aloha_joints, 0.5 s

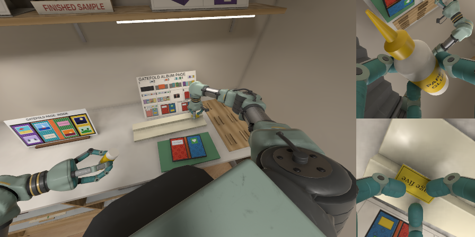R joints 61 47 -73 67 97 -95 -29, 550 -427 51, 0 -9 -100, 22 97 -9, 26, tips 0 -21 132, 19 11 132, -17 10 131. L joints 12 37 -6 126 128 -91 -115, 359 106 257, 4 -94 -34, 99 0 12, 35, tips 0 34 146, 18 -11 144, -17 -13 144. Torso joints 493. Base. Head -29 49. Camera 95 -38 686, 58 -31 -75, -48 -88 0
[0.204, 0.643, -0.107, 2.204, 2.239, -1.597, -1.998, 0.24, 0.000, 0.034, 0.146, 0.018, -0.011, 0.144, -0.017, -0.013, 0.144, 1.063, 0.819, -1.272, 1.167, 1.699, -1.666, -0.505, 0.18, 0.000, -0.021, 0.132, 0.019, 0.011, 0.132, -0.017, 0.010, 0.131, 0.493, 0.000, 0.000, 0.000, -0.498, 0.850]

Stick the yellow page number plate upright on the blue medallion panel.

[0.203, 0.643, -0.107, 2.205, 2.239, -1.596, -1.999, 0.14, 0.000, 0.004, 0.133, 0.014, 0.005, 0.139, -0.010, 0.008, 0.136, 1.119, 0.853, -1.274, 1.238, 1.763, -1.755, -0.439, 0.14, 0.000, -0.019, 0.131, 0.016, 0.010, 0.131, -0.015, 0.009, 0.131, 0.493, 0.000, 0.000, 0.000, -0.498, 0.850]
